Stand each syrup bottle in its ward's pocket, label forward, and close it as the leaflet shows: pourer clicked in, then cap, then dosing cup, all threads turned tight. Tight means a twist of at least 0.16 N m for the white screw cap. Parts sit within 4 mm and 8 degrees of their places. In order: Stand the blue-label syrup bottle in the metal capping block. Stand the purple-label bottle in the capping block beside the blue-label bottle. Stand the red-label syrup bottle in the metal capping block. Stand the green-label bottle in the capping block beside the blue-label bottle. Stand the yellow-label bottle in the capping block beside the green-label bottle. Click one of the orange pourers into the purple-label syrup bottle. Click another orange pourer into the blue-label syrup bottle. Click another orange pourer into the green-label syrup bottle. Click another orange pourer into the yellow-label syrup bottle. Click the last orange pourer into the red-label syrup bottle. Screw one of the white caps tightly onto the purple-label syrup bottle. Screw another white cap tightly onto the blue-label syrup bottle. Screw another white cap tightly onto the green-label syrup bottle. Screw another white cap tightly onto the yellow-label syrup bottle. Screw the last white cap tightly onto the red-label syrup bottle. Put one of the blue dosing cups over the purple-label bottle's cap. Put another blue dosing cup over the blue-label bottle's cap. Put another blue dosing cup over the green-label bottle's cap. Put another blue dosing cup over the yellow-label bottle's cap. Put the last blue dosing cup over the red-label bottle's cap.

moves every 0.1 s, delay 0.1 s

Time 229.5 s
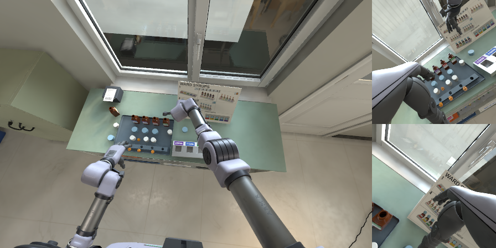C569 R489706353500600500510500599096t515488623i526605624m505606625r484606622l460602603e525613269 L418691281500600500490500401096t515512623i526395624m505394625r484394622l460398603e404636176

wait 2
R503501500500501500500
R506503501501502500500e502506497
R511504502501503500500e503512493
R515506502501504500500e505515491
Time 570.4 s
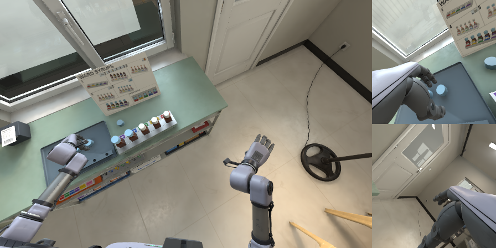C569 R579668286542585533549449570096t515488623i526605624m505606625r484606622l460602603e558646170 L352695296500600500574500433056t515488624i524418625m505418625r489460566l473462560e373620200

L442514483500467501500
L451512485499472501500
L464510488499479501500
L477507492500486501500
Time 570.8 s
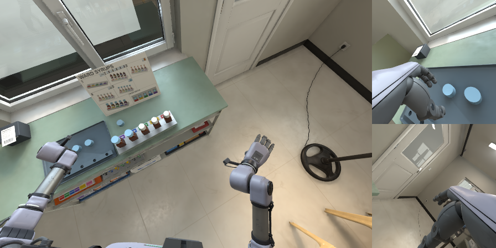C569 R579668286542585533549449570096t515488623i526605624m505606625r484606622l460602603e558646170 L329700290501600500596499471056t515488624i524418625m505418625r489460566l473462560e373621207

L490504496
hold
hold
hold
hold
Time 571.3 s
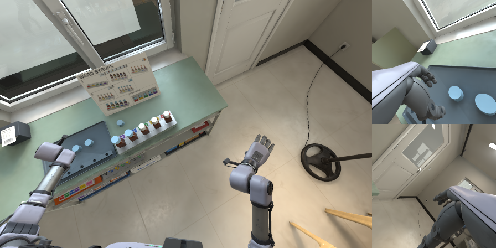C569 R579668286542585533549449570096t515488623i526605624m505606625r484606622l460602603e558646170 L325701288500600500598500479056t515488624i524418625m505418625r489460566l473462560e374623209

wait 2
L499508505
L498516511
L499523518
L498527520
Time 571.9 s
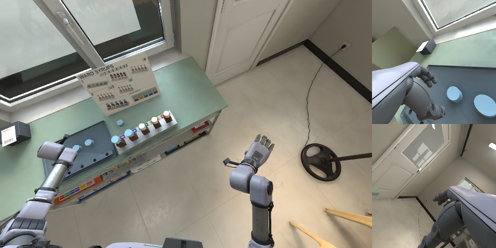C569 R579668286542585533549449570096t515488623i526605624m505606625r484606622l460602603e557646170 L325704290500600500598500479056t515488624i524418625m505418625r489460566l473462560e378627213

L499529516
L500528510
L501524503
L501518501
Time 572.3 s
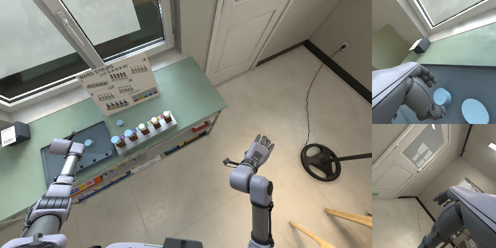C569 R579667286542585533549448570096t515488623i526605624m505606625r484606622l460602603e557646170 L324716297501600500598499479056t515488624i524418625m505418625r489460566l473462560e388634228

L500509500
L500503500500499500500
hold
hold
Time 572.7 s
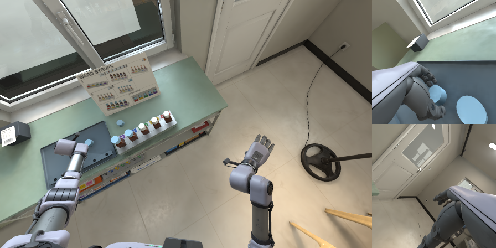C569 R579668286542585533549449570096t515488623i526605624m505606625r484606622l460602603e558646170 L325721297500600500598500479056t515488624i524418625m505418625r489460566l473462560e392635232

Lt500498500i500502500m500502500
Lt500494500i500505500m500505500
Lt500491500i499508500m500509500
Lt500490500i499510500m500510500
Lt500496500i500505500m500505500
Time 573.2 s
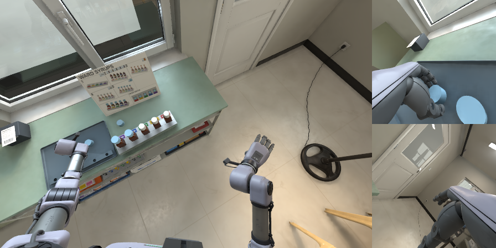C569 R579668286542585533549449570096t515488623i526605624m505606625r484606622l460602603e558646170 L325721297500600500598500480046t515484624i523422625m505423626r489460566l473462560e392635233

Lt500501500i500505500m500501500
Lt500497500i500501500m500503499r500500499l500500499
Lt501490498i500503499m500505498r500500497l500500497
Lt501485497i500504499m500507498
